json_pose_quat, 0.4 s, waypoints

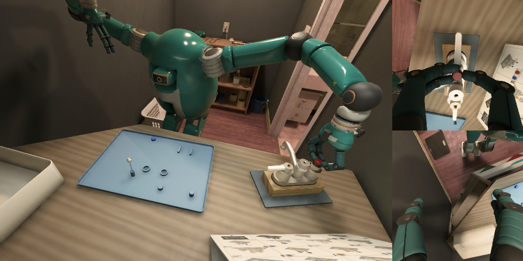R 291 -241 310, 0 1 -100, 0 100 1, 126, tips 0 -75 146, 12 74 147, -12 74 147. L 232 745 132, 0 6 -100, 77 63 4, 9, tips 0 16 130, 12 -6 130, -12 -14 131. Base. Camera 783 594 545, -67 -39 -63, -55 83 7
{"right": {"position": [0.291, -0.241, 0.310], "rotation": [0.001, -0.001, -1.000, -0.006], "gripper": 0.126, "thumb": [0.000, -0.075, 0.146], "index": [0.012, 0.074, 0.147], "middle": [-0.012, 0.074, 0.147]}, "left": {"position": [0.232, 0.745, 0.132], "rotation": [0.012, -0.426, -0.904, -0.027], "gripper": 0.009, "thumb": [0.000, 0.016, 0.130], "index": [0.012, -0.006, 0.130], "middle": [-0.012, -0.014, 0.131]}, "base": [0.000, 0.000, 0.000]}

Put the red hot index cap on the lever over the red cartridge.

{"right": {"rotation": [0.000, -0.001, -1.000, -0.001]}, "left": {"position": [0.231, 0.745, 0.128], "gripper": 0.000, "thumb": [0.000, 0.013, 0.128], "index": [0.012, -0.005, 0.129], "middle": [-0.012, -0.010, 0.128]}, "base": [-0.001, 0.000, 0.000]}
